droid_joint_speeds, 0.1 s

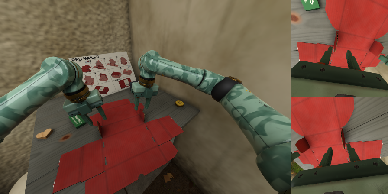R joints 107 42 -75 95 135 -117 95, 576 -180 98, 2 19 -98, -1 -98 -19, 45. L joints 100 13 -63 83 130 -131 115, 579 19 100, -1 -18 -98, 0 -98 18, 45. Torso joints 153. Base. Head -26 34. Camera 237 -39 402, 75 -36 -56, -43 -90 0

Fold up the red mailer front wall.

[0.01, 0.02, 0.00, 0.04, 0.01, 0.00, 0.02, 0.59, 0.01, 0.01, -0.01, 0.04, 0.01, 0.00, 0.03, 0.59, 0.000, 0.000, 0.000, 0.00, 0.00, 0.00]
